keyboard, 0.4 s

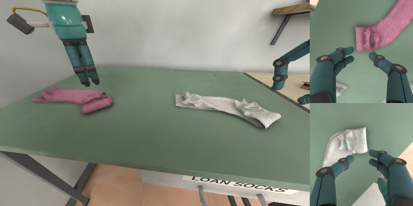R 306 109 202, -3 99 10, 39 10 -91, 33, tips 0 -25 145, 12 24 147, -12 25 146. L -181 107 278, -4 99 9, -49 -10 87, 32, tips 0 26 145, 12 -24 146, -12 -24 146. Base. Head 9 36. Camera 360, 0 58 81, 100 0 0

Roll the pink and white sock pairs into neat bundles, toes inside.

R> d7 f27 w3 q2 x1 L> a3 f27 s2 q2
